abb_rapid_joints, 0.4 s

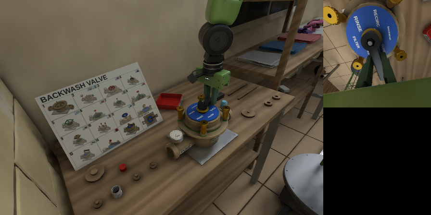R joints -2 52 116 1 12 -38, 769 20 148, 0 1 -100, 61 -79 -1, 21. Torso joints 861. Base. Camera 911 567 529, 7 -82 -57, -99 -1 -11
MoveAbsJ [-1.5,51.9,116.4,1.5,11.9,-37.6], vmax, fine, tool0;
g_MoveTo 21.0;
Set_torso [860.9];
Set_base [0.0,0.0,0.0];

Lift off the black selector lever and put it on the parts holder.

MoveAbsJ [-1.5,51.6,116.5,1.4,12.1,-37.6], vmax, fine, tool0;
g_MoveTo 11.9;
Set_base [0.0,0.1,0.0];
